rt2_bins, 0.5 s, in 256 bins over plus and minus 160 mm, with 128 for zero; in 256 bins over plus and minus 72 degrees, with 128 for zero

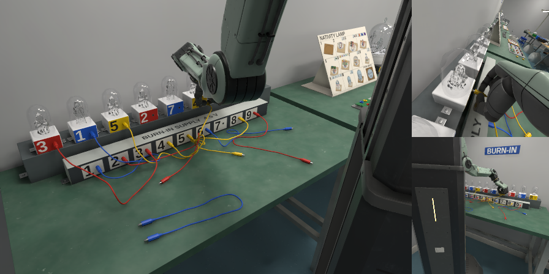R 395 -498 99, 23 -16 -96, -57 -82 -1, 0, tips 22 42 128, 25 66 131, 8 54 75, -14 52 67. Base. Camera 9 427 554, 34 -79 -51, -92 -39 0

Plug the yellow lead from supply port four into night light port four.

0 129 127 128 128 128 127 254 129 135 123 129 122 124 128 128 128 128 128 128 128 128 128
